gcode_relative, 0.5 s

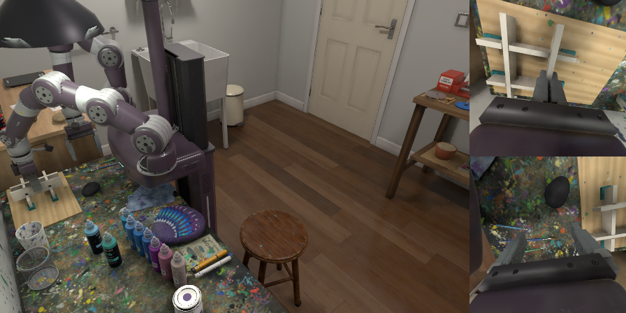R 226 -181 121, -1 26 -97, 100 5 0, 90. L 429 -142 66, -1 1 -100, -7 100 1, 8. Base. Camera 323 1054 829, -46 -69 -56, -83 55 0

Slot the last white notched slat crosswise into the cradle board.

T2 G91 G1 X-0.7 Y0.3 Z-11.2 A0.0 B0.0 C0.0 S0.0
